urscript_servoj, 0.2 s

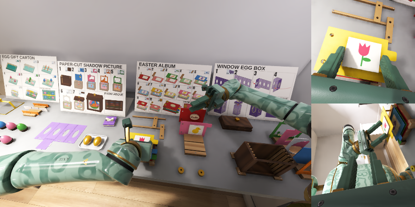R joints 48 72 -43 86 -52 100 -43, 454 -310 200, -4 99 -13, 14 -12 -98, 24. L joints 84 12 -96 120 58 -99 -68, 446 -77 93, 61 -35 -71, -50 -87 0, 65. Torso joints 262. Base. Head -22 39. Camera 178 -33 508, 72 -29 -63, -38 -93 0
servoj([0.8438, 1.2501, -0.7565, 1.5050, -0.9047, 1.7459, -0.7463]) # right
rq_move(200) # right
servoj([1.4682, 0.2055, -1.6703, 2.0915, 1.0040, -1.7354, -1.1793]) # left
rq_move(105) # left
set_torso([0.262])
set_base([0.000, 0.000, 0.0000])
set_head([-0.3878, 0.6804])

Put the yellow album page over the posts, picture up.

servoj([1.4666, 0.2028, -1.6709, 2.0865, 1.0035, -1.7371, -1.1761]) # left
rq_move(128) # left
set_head([-0.3867, 0.6801])
